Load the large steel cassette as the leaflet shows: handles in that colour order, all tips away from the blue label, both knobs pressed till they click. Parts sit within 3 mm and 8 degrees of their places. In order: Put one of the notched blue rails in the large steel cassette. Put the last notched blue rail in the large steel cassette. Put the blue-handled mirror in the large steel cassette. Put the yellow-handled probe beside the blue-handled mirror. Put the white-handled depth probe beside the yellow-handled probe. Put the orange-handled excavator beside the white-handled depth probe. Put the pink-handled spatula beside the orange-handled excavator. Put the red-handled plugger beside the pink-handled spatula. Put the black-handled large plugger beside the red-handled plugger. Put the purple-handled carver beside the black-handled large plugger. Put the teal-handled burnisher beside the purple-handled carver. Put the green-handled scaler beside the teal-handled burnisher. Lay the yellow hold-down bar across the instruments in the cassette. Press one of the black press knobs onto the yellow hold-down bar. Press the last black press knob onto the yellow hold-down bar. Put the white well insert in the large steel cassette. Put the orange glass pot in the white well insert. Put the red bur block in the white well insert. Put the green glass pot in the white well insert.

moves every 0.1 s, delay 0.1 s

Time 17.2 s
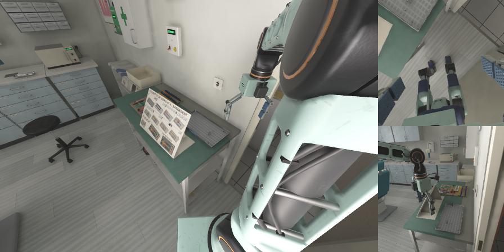C544 R558588356500600501600500503138e529502273

hold
B500501499
B498503496
B497507491
B495511486
B494514481
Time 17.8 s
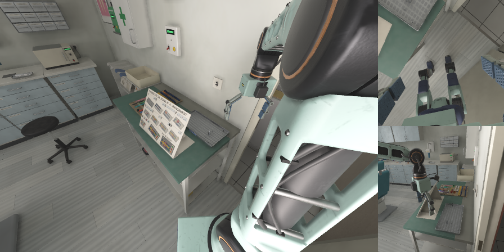C544 R558588356500600501600500503138e528502273

B492517477
B491520473
B490523470
B489526466
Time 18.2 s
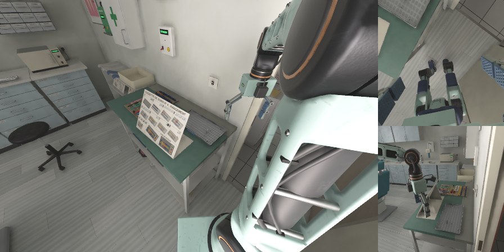C544 R558588356500600501600500503138e528502273

B487529462
B486532459
B486533456
B486535453
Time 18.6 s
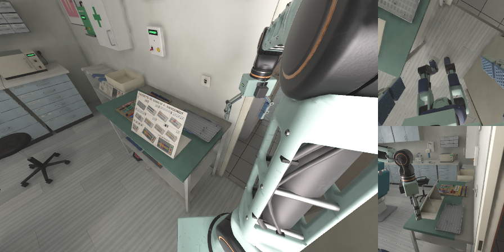C544 R558588356500600501600500503138e527502273

B485537452
B484538450
B484539448
B484540448
